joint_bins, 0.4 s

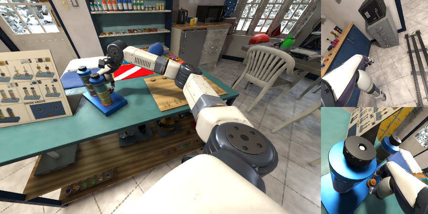R joints 85 44 -70 80 83 -69 6, 668 -207 65, -3 6 -100, 87 50 0, 14, tips 13 26 124, 17 66 126, 7 45 69, -10 41 62, -22 40 56. L joints 84 134 -59 104 67 -99 60, 100 731 167, 0 0 -100, 12 -99 0, 96, tips 15 12 123, 21 -106 124, 4 -106 125, -13 -107 122, -28 -104 102. Torso joints 490. Base. Head -45 44. Camera 108 -58 405, 51 -51 -69, -71 -71 0

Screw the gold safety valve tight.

128 128 128 128 128 128 128 0 124 137 128 133 119 127 128 128 128 128 128 128 128 128 128 128 128 128 128 128 128 128 255 128 128 128 128 128 128 128 128 128 128 128 128 128 128 128 128 128 128 128 128 128
